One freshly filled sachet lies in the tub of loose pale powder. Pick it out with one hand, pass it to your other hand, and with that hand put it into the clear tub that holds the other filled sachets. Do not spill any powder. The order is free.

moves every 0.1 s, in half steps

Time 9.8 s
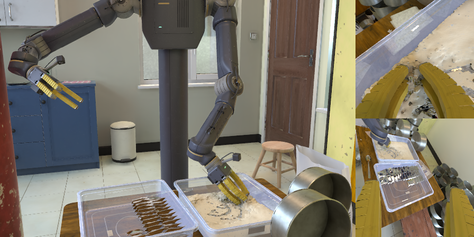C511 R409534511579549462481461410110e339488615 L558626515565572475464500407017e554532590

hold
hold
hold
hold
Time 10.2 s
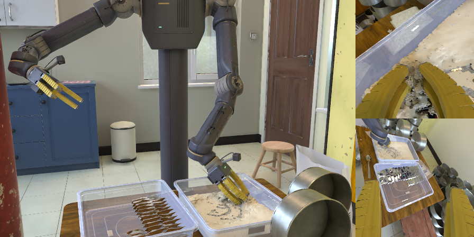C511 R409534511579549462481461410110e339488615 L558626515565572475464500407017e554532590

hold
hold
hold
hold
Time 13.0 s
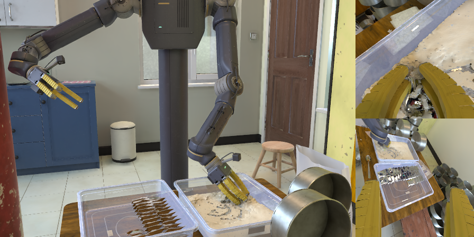C511 R409534511579549462481461410110e339488615 L558626515565572475464500407017e554532590

hold
hold
hold
hold
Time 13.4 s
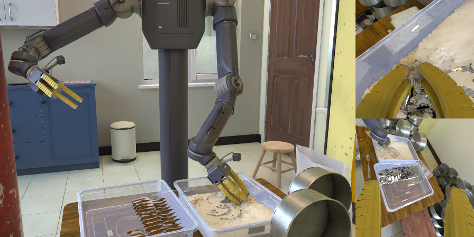C511 R409534511579549462481461410110e339488615 L558626515565572475464500407017e554532590

hold
hold
hold
hold
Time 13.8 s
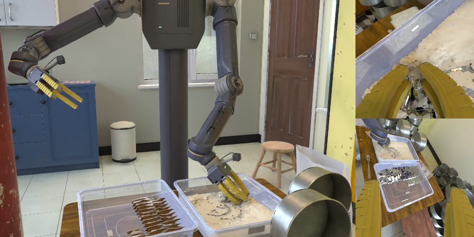C511 R409534511579549462481461410110e339488615 L558626515565572475464500407017e554532590

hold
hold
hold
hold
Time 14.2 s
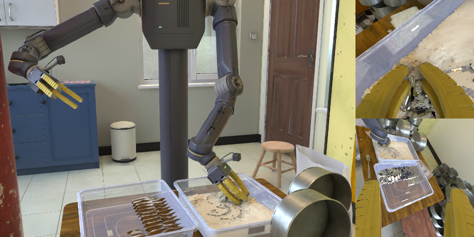C511 R409534511579549462481461410110e339488615 L558626515565572475464500407017e554532590

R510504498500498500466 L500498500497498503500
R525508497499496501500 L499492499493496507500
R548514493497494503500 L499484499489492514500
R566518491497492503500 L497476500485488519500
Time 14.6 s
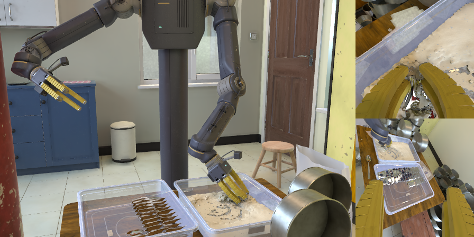C511 R414535510579549464484460410096e341491612 L557624515561574473467494406017e559534592

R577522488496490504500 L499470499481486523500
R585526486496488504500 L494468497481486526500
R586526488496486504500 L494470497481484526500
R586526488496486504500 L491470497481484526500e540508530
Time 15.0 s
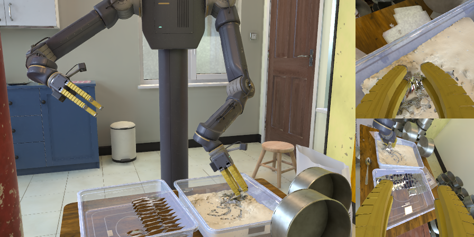C511 R429540508580550469492457410076e349499604 L556618514552580470478478405023e570536600

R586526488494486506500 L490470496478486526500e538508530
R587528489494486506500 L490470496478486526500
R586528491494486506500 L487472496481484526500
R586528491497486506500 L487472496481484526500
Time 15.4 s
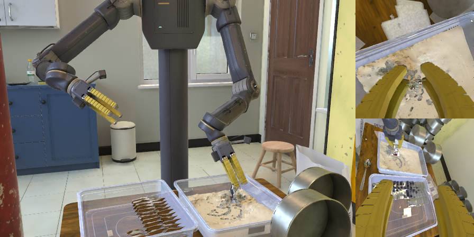C511 R448546505582553476503454411076e360507594 L554611514540584462495461408024e576538606

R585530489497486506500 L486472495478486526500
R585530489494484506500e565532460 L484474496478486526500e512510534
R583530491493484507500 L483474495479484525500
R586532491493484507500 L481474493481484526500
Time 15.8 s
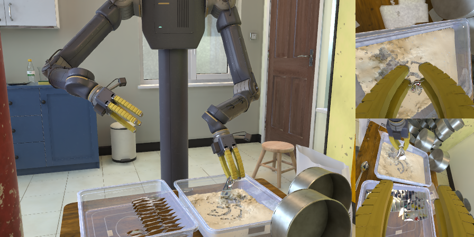C511 R469553503582556484517451415076e374513584 L551605513527584452517447417017e579540614

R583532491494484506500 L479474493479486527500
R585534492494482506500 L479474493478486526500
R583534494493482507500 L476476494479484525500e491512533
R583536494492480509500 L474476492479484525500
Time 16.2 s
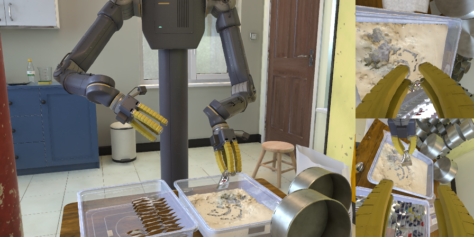C511 R487560501581559493530448420076e389517575 L546599511517580443536441428017e577543621

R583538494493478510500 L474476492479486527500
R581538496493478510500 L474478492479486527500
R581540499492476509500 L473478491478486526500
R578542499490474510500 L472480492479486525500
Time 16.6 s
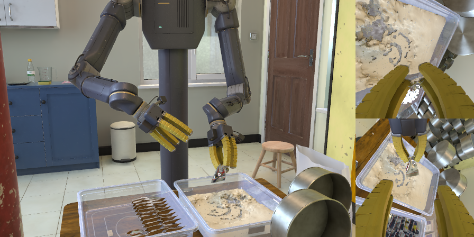C511 R504569500577564503547447430076e408518567 L540594510508573432556440442017e571546628

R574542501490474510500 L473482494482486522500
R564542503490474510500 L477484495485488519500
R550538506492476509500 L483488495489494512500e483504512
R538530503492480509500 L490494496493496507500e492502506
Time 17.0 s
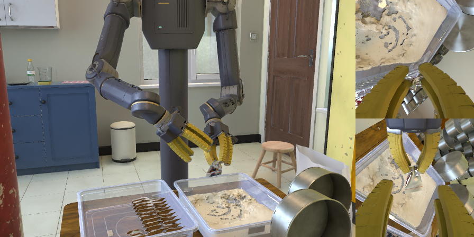C511 R518578500571569513563446444076e427516560 L535591508504567425568443453017e565547632

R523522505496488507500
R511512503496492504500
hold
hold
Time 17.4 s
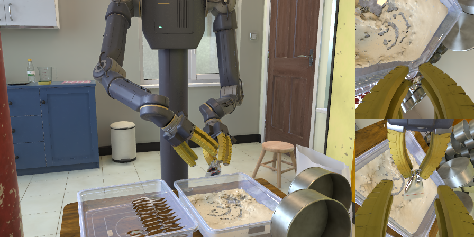C511 R522581501568572516568446450076e433515559 L535591508504566425569444455017e564547633

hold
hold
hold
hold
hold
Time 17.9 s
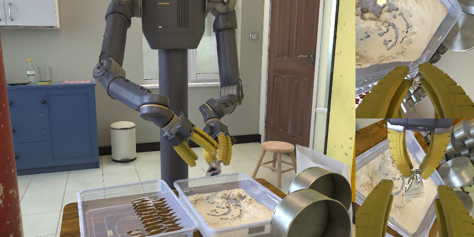C511 R521581501568572516568447450076e433515559 L535591508504566425569444455017e565547633

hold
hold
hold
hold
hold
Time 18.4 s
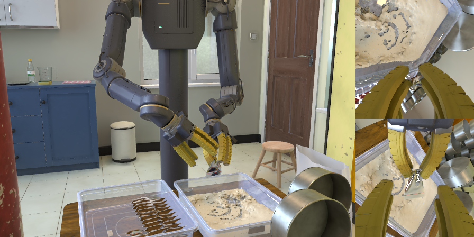C511 R521581501568572516568447450076e433515559 L535591508504566425569444455017e565547632

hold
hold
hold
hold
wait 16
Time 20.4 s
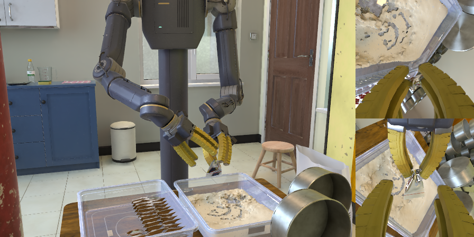C511 R521581501568572516568447450076e433515559 L535591508504566425569444455017e565547633

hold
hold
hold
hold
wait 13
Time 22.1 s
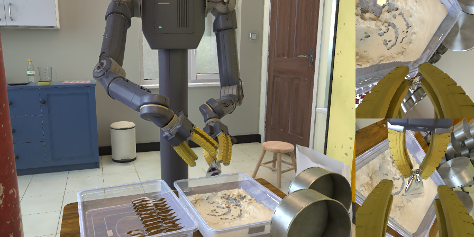C511 R521581501568572516568447450076e433515559 L535591508504566425569444455017e565547633

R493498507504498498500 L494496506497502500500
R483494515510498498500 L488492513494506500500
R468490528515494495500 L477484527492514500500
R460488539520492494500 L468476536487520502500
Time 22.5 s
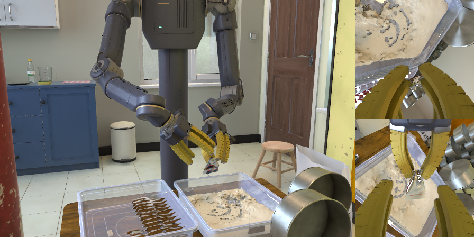C511 R518580504569569522569449449076e430515559 L532589511500563422567442454017e566548636

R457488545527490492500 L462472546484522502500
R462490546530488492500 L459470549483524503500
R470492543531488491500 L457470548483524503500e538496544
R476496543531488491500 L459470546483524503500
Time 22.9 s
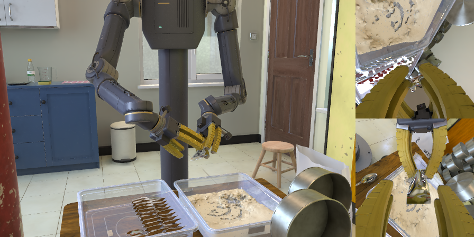C511 R510577514570559540570455444076e425516560 L524582521486553417560437450017e573547647

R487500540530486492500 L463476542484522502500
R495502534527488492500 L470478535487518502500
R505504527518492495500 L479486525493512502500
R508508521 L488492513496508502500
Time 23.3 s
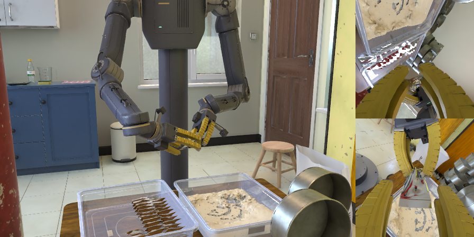C511 R508578521570547554571461442076e431515559 L517578528475546415554434448017e578546652

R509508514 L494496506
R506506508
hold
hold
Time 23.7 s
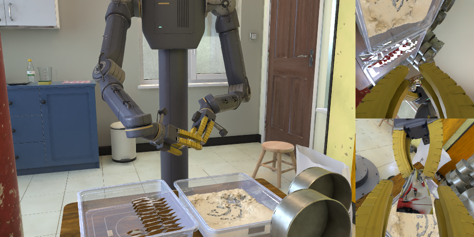C511 R510579523569546556572462442076e432516560 L516577529473545415553433448017e578546653

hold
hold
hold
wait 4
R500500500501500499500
